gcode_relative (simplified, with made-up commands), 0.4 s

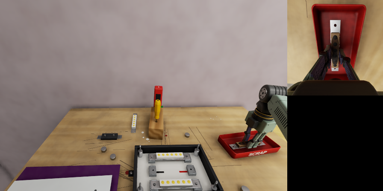R 669 -490 38, 0 0 -100, 99 14 0, 21. Base. Camera 247 -1 513, 88 -1 -48, -1 -100 0

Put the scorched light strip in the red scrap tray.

G91 G1 X0.4 Y-0.2 Z-8.8 A0.0 B0.0 C0.0 S15.6
